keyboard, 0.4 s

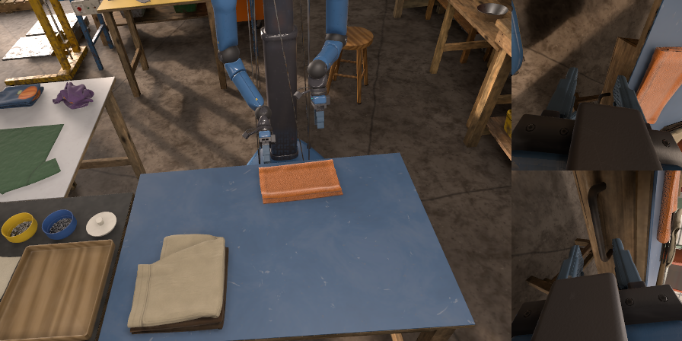R -47 1143 1179, 3 50 -86, 2 -87 -50, 42. L 183 1015 1254, 2 92 -40, 4 -40 -91, 50. Base. Camera 1911, -6 71 70, 100 8 0

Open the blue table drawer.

R> d2 f8 s16 x8
